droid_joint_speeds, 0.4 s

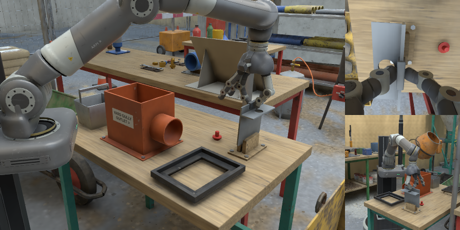R joints 0 48 11 56 -35 92 -143, 758 77 191, -1 2 -100, -58 81 2, 6, tips 0 -18 174, 30 107 170, 0 11 176, -30 107 170. Torso joints 644. Base. Camera 298 -865 545, 17 91 -37, 98 -19 -1

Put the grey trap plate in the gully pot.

[-0.06, -0.42, -0.01, 0.11, -0.11, 0.41, -0.12, 1.00, 0.000, 0.000, 0.000, 0.000, -0.009, 0.006, 0.000, 0.000, 0.000, 0.000, -0.009, 0.006, 0.000, 0.000, 0.000, 0.000]
